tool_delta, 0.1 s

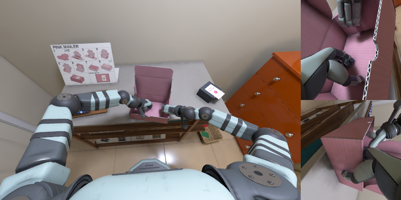R 117 655 363, 9 82 56, -99 0 16, 19, tips 13 26 103, 18 59 105, 4 57 105, -10 69 102. L -23 681 376, -4 100 -4, -72 -5 -70, 40, tips 12 -13 105, 18 -65 105, 3 -66 105, -11 -66 102. Base. Head -4 56. Camera 1497, 0 83 56, 100 0 0

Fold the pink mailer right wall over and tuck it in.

R497501499500500500484t500511496i499489498m500497499r500499500 L500508516495500500501t500500500i501494500m500503501r500499500 B500500500
